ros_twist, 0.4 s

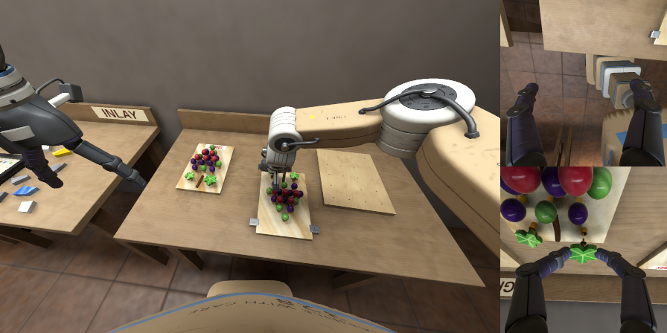R 508 -90 74, 49 -6 -87, 12 99 -1, 31, tips 0 -25 145, 0 23 146. L 274 272 320, 0 0 -100, 0 -100 0, 126, tips 0 75 146, 0 -74 147. Base. Camera 98 1 558, 66 0 -75, -1 -100 0

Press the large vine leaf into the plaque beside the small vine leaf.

right_twist: {linear: {x: 0.003, y: 0.000, z: -0.019}, angular: {x: 0.02, y: 0.00, z: 0.04}}
right_gripper: {position: 0.016}
right_thumb: {thumb_x: 0.000, thumb_y: 0.026, thumb_z: -0.015}
right_index: {index_x: 0.000, index_y: -0.035, index_z: -0.025}
left_twist: {linear: {x: 0.000, y: 0.000, z: 0.000}, angular: {x: 0.00, y: 0.00, z: 0.00}}
left_gripper: {position: 0.126}
left_thumb: {thumb_x: 0.000, thumb_y: 0.000, thumb_z: 0.000}
left_index: {index_x: 0.000, index_y: 0.000, index_z: 0.000}
cmd_vel: {linear: {x: 0.000, y: 0.000}, angular: {z: 0.000}}
